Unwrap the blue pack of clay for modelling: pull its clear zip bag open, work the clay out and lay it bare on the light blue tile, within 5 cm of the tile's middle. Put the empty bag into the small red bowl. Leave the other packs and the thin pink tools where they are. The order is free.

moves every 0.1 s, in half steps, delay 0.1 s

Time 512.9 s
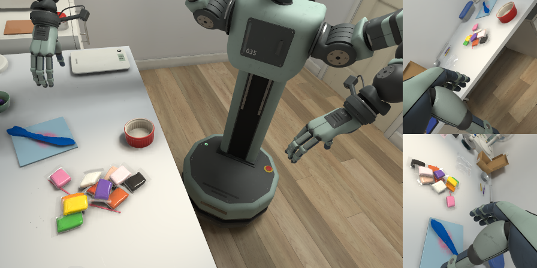C544 R415606407500600499500499400081t512489603i518590604m503590605r489590602e468534463 L572604348501600500597499526081t513510603i518411604m503410605r489409603e650533394

hold
hold
hold
hold
hold
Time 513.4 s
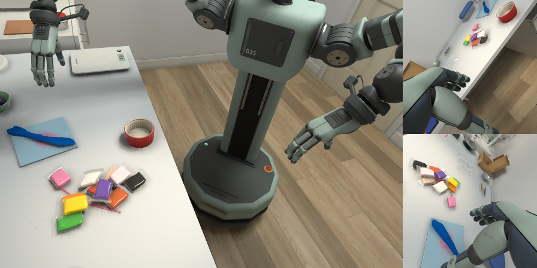C544 R415607407500600500501500400081t512489603i518589604m503590605r489590602e467534463 L572604348501600500597499526081t513510603i518411604m503410605r489409603e650533394

hold
hold
hold
hold
hold
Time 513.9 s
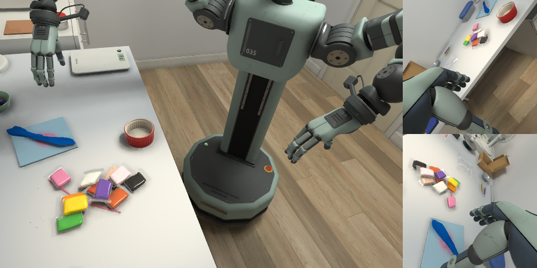C544 R415607407500600500501500400081t512489603i518589604m503590605r489590602e467534463 L572604348501600500597499526081t513510603i518411604m503410605r489409603e650533394

hold
hold
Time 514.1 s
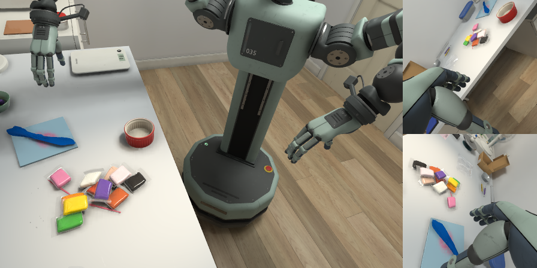C544 R415607407500600500501500400081t512489603i518589604m503590605r489590602e467534463 L572604348501600500597499526081t513510603i518411604m503410605r489409603e650533394

hold
hold
hold
hold
hold
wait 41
done
